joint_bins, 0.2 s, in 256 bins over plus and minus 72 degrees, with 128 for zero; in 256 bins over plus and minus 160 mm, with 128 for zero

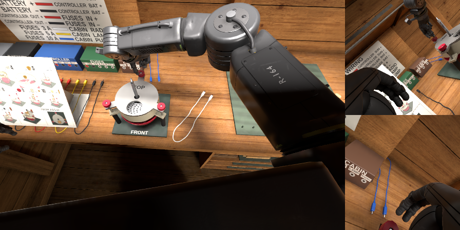R joints 94 -4 -109 67 64 -81 104, 601 54 1009, 0 0 -100, 89 -46 0, 32, tips 12 17 105, 20 62 105, 5 61 105, -8 33 55, -18 33 50. L joints 90 122 -109 117 146 -33 -78, 341 441 1031, 37 -21 -91, -78 45 -42, 32, tips 13 -17 105, 20 -62 105, 5 -61 105, -8 -34 56, -18 -33 50. Torso joints 790. Base. Camera 119 -7 1444, 49 -8 -87, -15 -99 0

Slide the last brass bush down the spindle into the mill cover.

128 128 128 128 128 128 128 102 128 128 128 128 128 128 128 128 128 128 128 128 128 128 128 128 128 128 128 128 128 128 101 128 128 128 128 128 128 128 128 128 128 128 128 128 128 128 128 128 128 128
